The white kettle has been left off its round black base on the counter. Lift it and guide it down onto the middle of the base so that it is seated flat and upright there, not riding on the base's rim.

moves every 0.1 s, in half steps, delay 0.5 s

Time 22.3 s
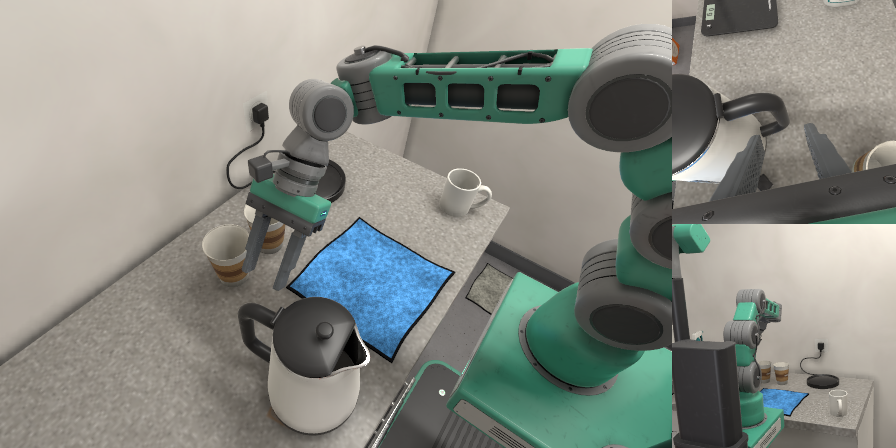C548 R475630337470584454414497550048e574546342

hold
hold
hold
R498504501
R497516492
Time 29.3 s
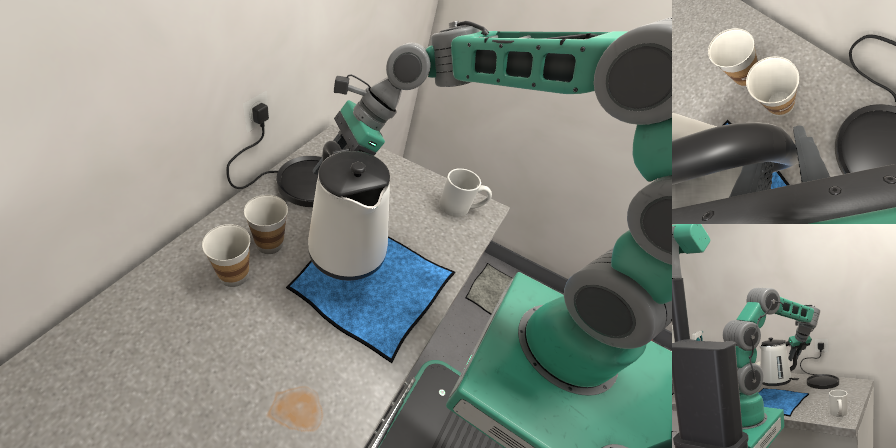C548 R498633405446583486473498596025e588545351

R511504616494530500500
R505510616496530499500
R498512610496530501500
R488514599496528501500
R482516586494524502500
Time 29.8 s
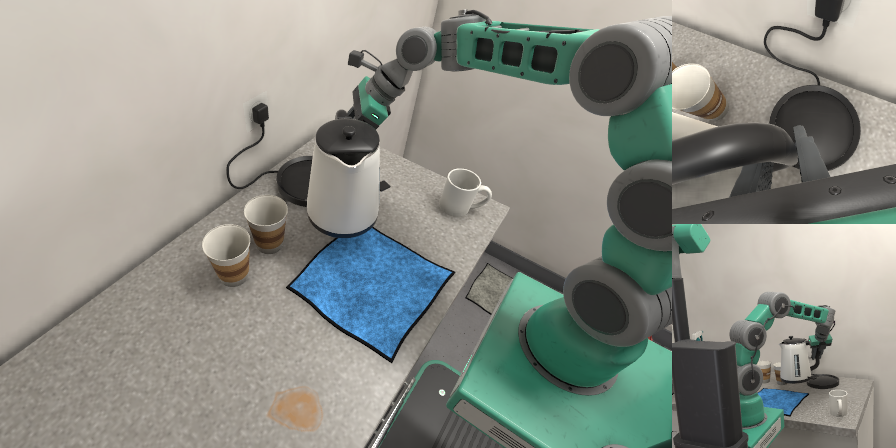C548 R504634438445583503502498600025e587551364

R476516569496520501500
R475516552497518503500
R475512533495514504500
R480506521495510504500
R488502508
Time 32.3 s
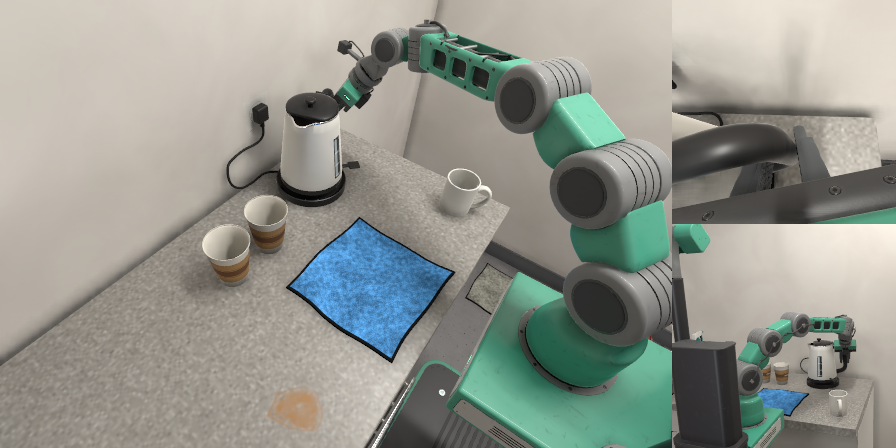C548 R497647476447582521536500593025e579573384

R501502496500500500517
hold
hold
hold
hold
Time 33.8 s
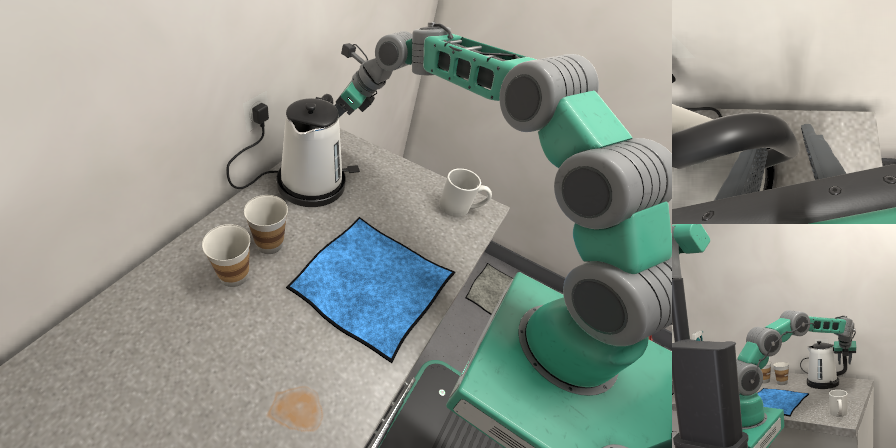C548 R500646474447582522537499593042e580570383

R539464529
R528478522
R516486511
hold
hold
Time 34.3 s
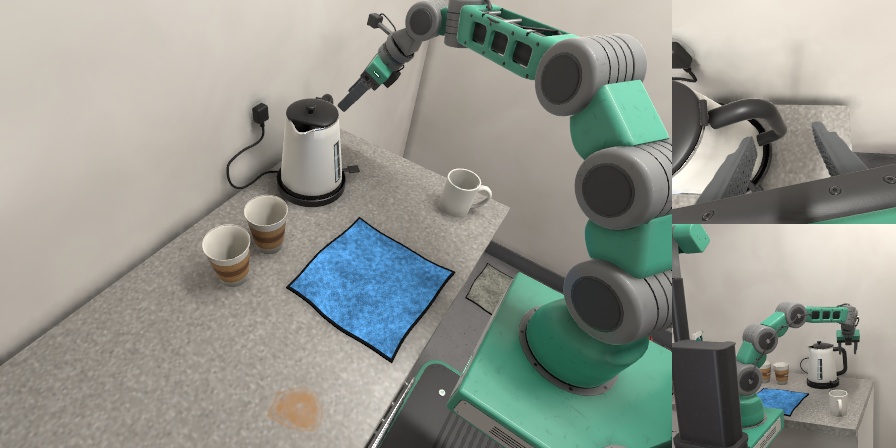C548 R514627475447582522537499593074e588561379

hold
hold
hold
R498500501
R497500503
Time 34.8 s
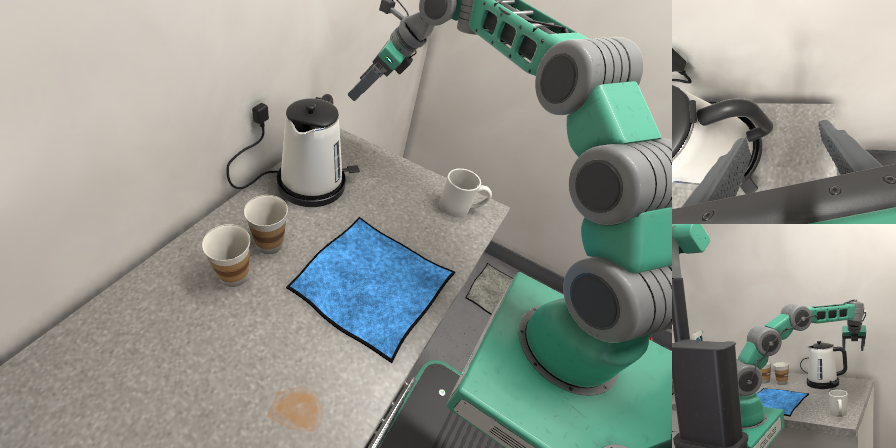C548 R518624478447582521537500593080e590563382

R497500503
hold
hold
hold
hold
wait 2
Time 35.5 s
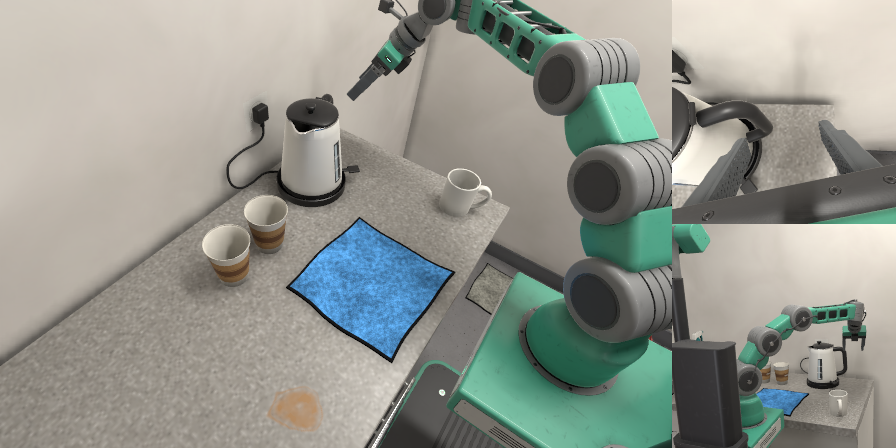C548 R518624478447582521537500593080e590563383

hold
hold
hold
hold
hold
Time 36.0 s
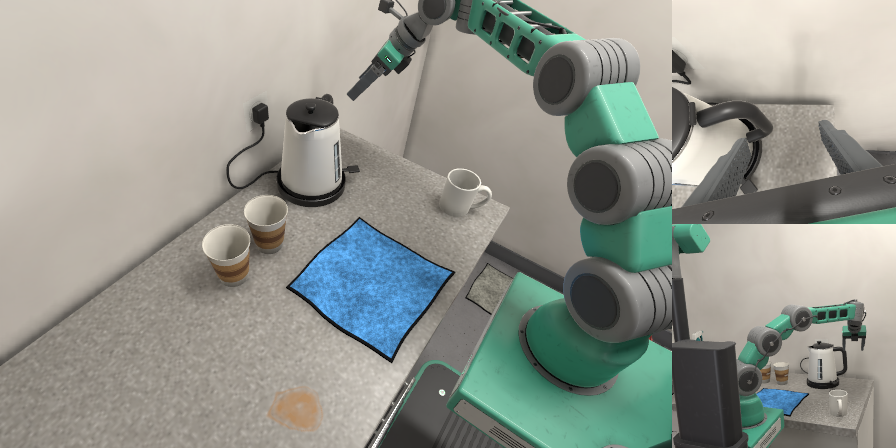C548 R518624478447582521537500593080e590563383

hold
hold
hold
hold
hold
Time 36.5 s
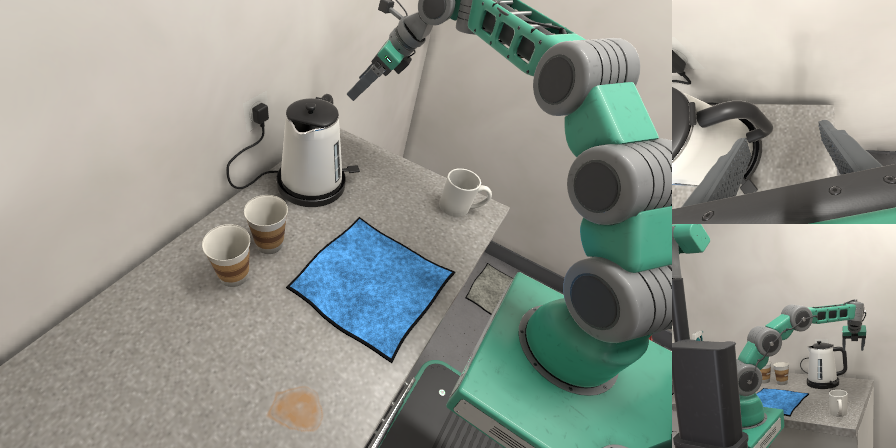C548 R518624478447582521537500593080e590563383

done
